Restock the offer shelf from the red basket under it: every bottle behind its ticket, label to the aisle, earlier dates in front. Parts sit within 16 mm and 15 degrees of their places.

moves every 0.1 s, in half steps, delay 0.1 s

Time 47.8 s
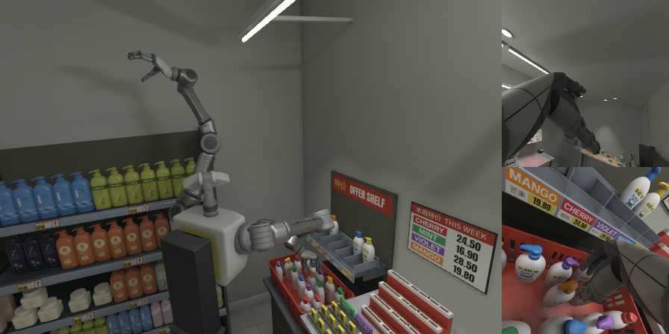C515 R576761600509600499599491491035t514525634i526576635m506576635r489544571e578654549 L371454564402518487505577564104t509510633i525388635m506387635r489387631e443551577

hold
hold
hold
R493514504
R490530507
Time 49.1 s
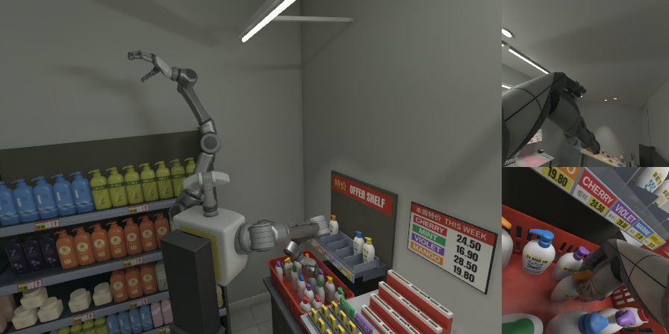C515 R575773602509600499599491492021t515531635i526567636m507568635r489544571e574663551 L371454564402518487505577564104t509510633i525388635m506387635r489387631e443551577

Rt502519494i498492497m499493497r500500497
R498496501t502524492i498489496m499489496
R498484499t502522492r500500497
R498472499t502522493i498488496r500500497
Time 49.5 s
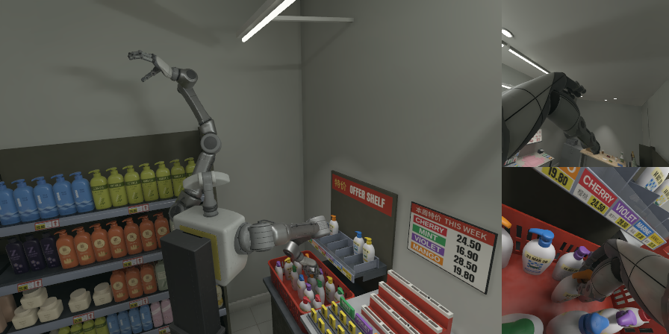C515 R575773602508600499599492492018t516533634i525567635m506567635r489544569e574663551 L371454564402517487505577564104t509510633i525388635m506387635r489387631e443551577

R500470500t502522493m500490496r500500497
R498476501t502522493r500500497
R498484501t502522493r500501497
Rt501522493r500501497
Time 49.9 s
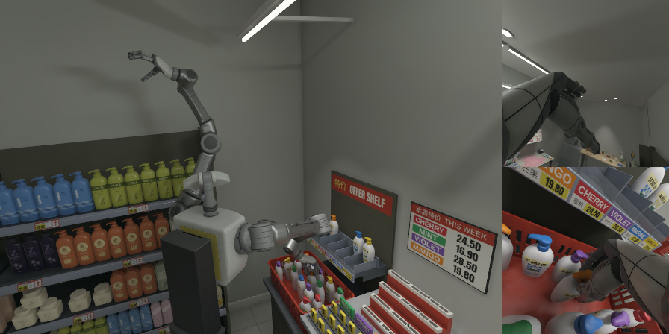C515 R575768602508600500599492492018t516533634i525567635m506567635r489544565e575660551 L371454564402517487505577564104t509510633i525388635m506387635r489387631e443551577

Rt501522492r500501497
R499496498t501522492r500501497
R499492498t501522492
R499474502500502500500t501522492r500501499
